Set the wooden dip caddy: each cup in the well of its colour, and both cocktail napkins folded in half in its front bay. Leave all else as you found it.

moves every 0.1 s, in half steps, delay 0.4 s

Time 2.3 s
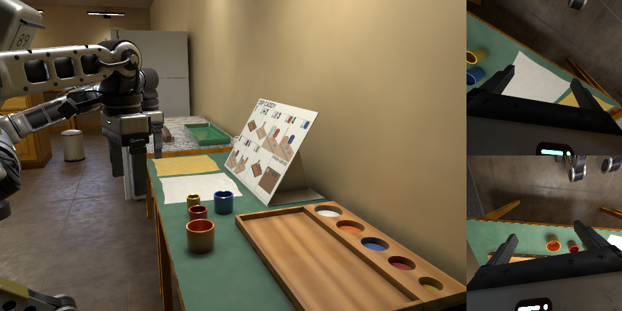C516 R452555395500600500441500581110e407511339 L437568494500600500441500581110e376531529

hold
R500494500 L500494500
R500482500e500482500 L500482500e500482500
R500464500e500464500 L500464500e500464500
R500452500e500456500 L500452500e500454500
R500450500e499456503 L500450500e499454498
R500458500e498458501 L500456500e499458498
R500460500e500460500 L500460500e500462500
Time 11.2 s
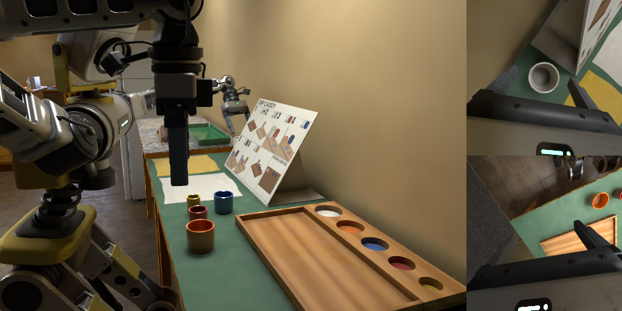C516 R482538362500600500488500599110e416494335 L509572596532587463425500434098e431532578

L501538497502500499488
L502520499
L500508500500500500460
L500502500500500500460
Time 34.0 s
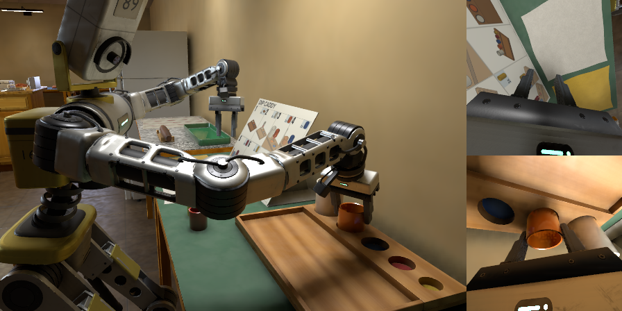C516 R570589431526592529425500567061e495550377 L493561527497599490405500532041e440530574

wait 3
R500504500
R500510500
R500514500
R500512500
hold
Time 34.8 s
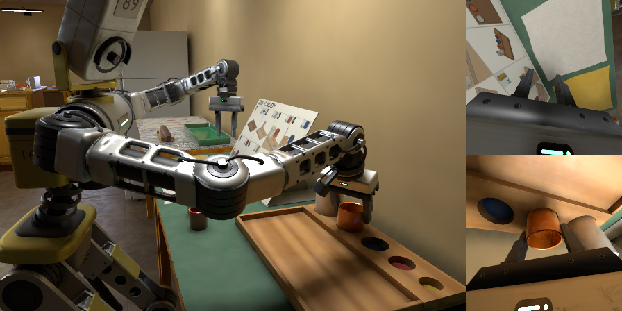C516 R569588431526592529425500567061e495550377 L493561527497599490405500532041e440530574

hold
R500504500500500500514
hold
hold
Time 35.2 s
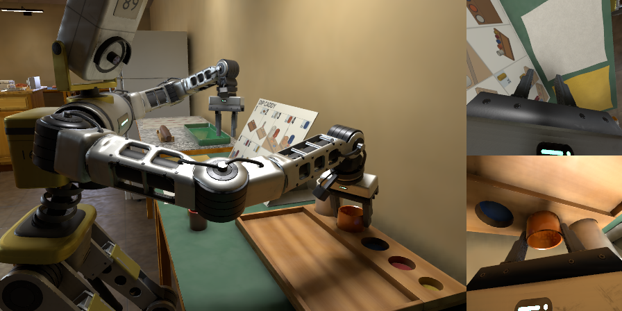C516 R569591431526592529425500567061e495551377 L493561527497599490405500532041e440530574

hold
hold
hold
R501484502
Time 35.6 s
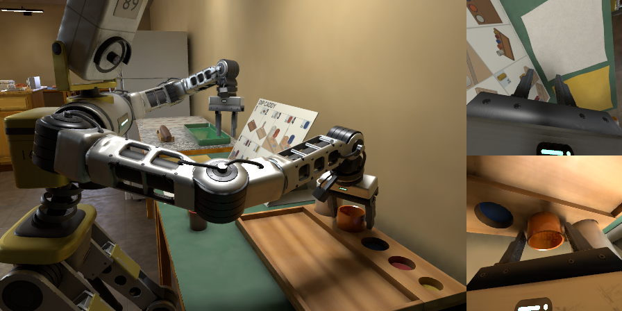C516 R569591431526592529425500567075e495551377 L493561527497599490405500532041e440530574

R499462503
R496432502
R490412502500502500509
R463420516500510500500e502462484
R435442531498516501500e496478476
R416476537498520501500
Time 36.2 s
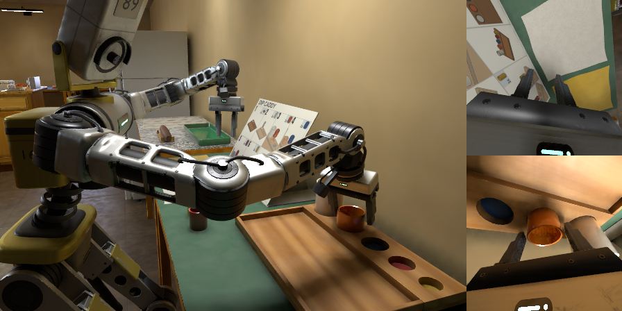C516 R569587431526592529425500567075e495549377 L493561527497599490405500532041e440530574

R408500543501522502500
R403514543501522502500
R401516544499522503500
R401516544499524503500
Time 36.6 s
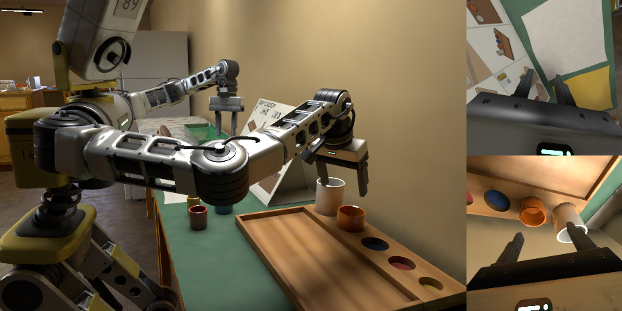C516 R562571435528592527430500571084e495543374 L493561527497599490405500532041e440530574

R402514546501524502500
R402516546501522502500e508506527
R404516545499522503500
R404514545498520501500e513494544
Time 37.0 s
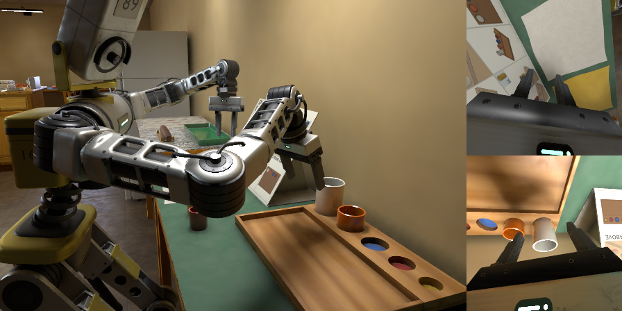C516 R541572444532592522443500582084e494546371 L493561527497599490405500532041e440530574

R404516545500518500500e514470546
R407522541501514502500e512468552
R412526539499510503500e510476557
R434524529e506480548
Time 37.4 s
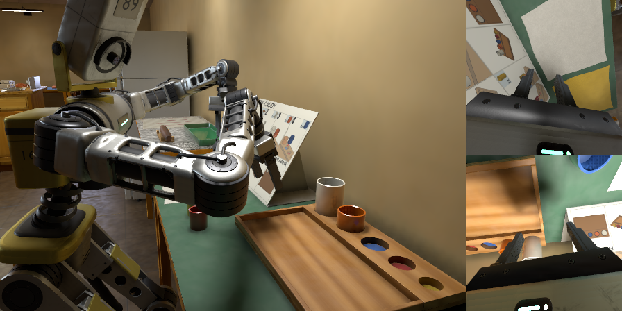C516 R520575454534593516458500591084e495548377 L493561527497599490405500532041e440530574

R459516521e504486524
R480508509
hold
hold
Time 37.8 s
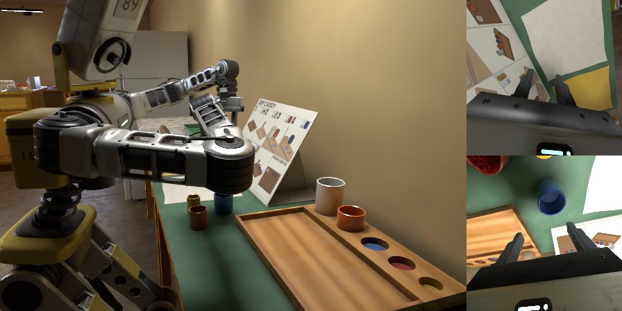C516 R499580463536593511468501595084e498542388 L493561527497599490405500532041e440530574

hold
hold
hold
R500512500
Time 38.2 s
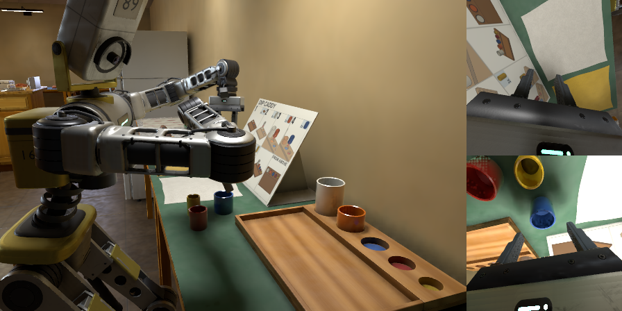C516 R494582465536593511469501595084e498540392 L493561527497599490405500532041e440530574

R500528500
R500544500
R500552500
R502542499
R500526500502500499488
R500514500
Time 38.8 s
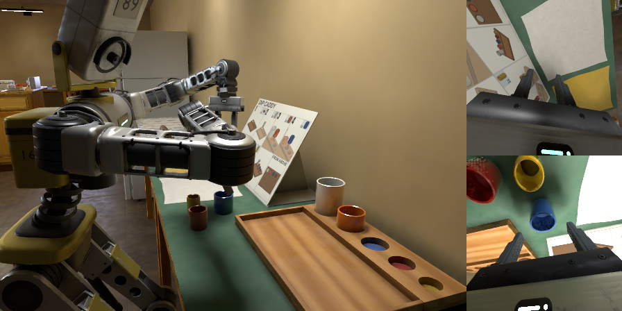C516 R494585465535593511469500595084e498542392 L493561527497599490405500532041e440530574

R500508500500500500460
R500504500500500500460
R500504500500500500460
R500504500500500500490
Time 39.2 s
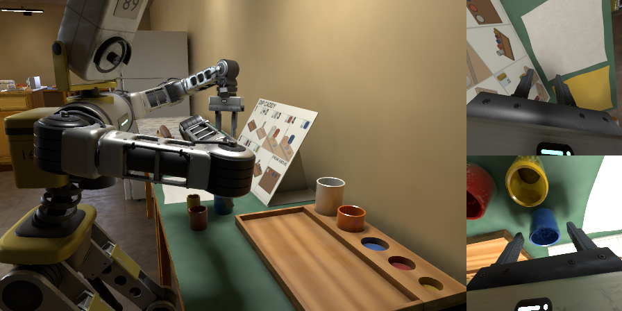C516 R494594465536593512469500595078e498547391 L493561527497599490405500532041e440530574

R500504500500500500490
R500504500500500500490
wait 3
R502488499
R506468495501502502500
R527448482500512500500
R552442464500520500500
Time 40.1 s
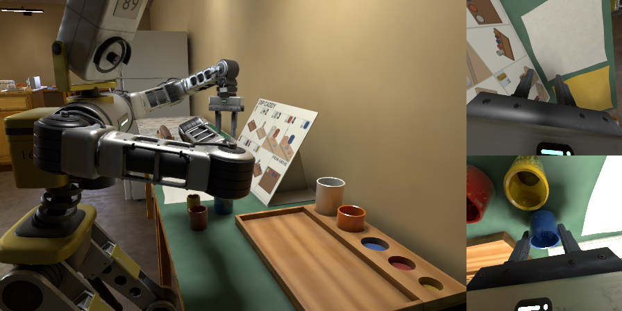C516 R494594465536593512469500595052e498548391 L493561527497599490405500532041e440530574

R574456450500526500500
R588474441500530500500e493476450
R591482438500534500500 Le498496501
R591482438499534498500
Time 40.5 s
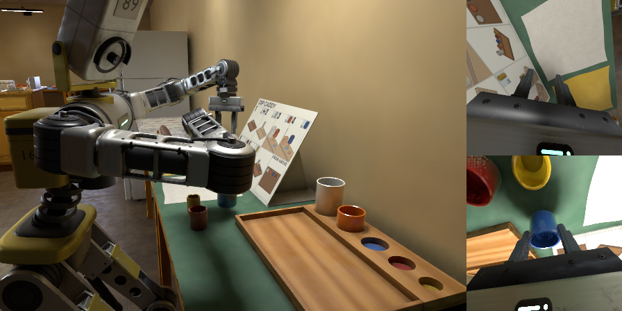C516 R498587463536593510474500597052e498545389 L493561527497599490405500532041e440530574

R591482438499534498500
R591482438500534500500
R591482438500532500500
R588482437499532498500
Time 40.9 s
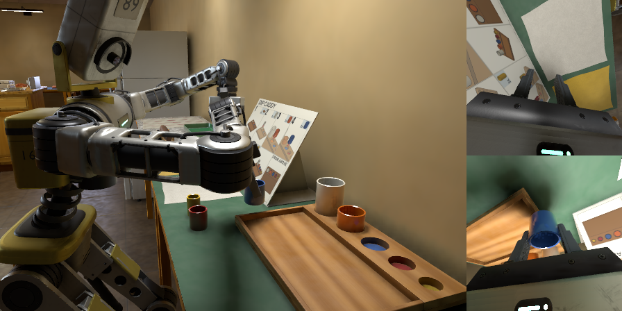C516 R517581450537593501497500600052e497540379 L493561527497599490405500532041e440530574

R588482437499532498500
R589482439499534498500
R590482440499534498500
R590482440499532498500
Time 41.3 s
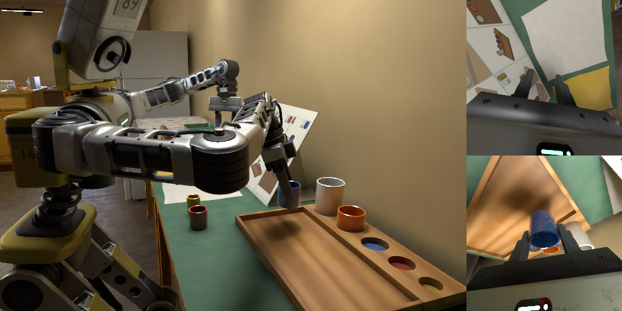C516 R536577436536593492522500597052e495538373 L493561527497599490405500532041e440529574

R589486439499532498500
R586496442499532498500
R571528453499526498500
R553558466499518498500
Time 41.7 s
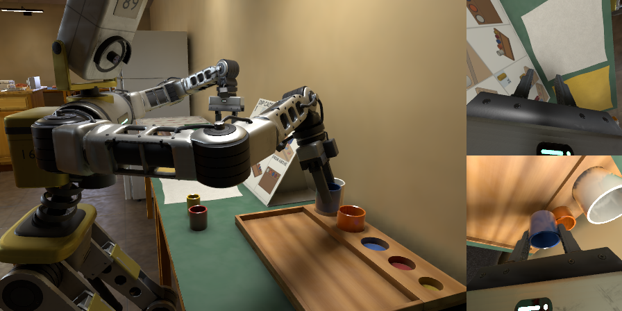C516 R556573422533593483546500589052e495535374 L493561527497599490405500532041e440529574

R529560481499510498500
R511544495
R501524502
R499508503500500500500
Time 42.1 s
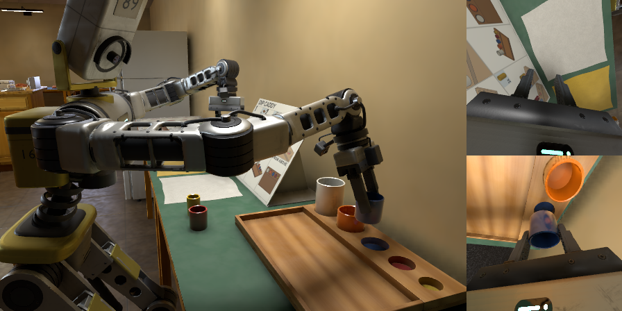C516 R573576411528593476565500576052e498534383 L493561527497599490405500532041e440529574

hold
R501500502
hold
hold
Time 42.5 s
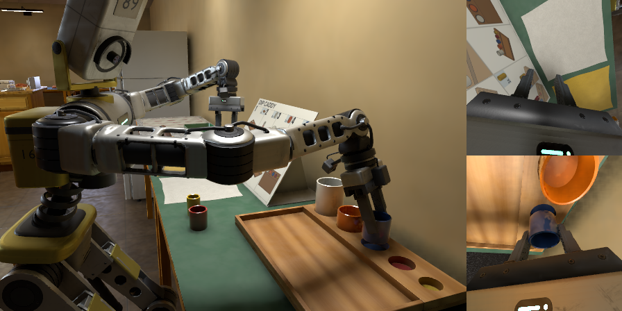C516 R575584409528593475567500574052e498539386 L493561527497599490405500532041e440529574

R499506503
R500516504
R502522504
R501522502
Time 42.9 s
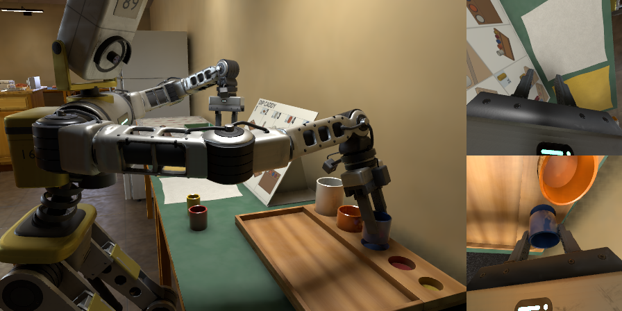C516 R575584409528593475567500574052e498539386 L493561527497599490405500532041e440529574

R500522500e498502496
R500524500
R500524500
hold
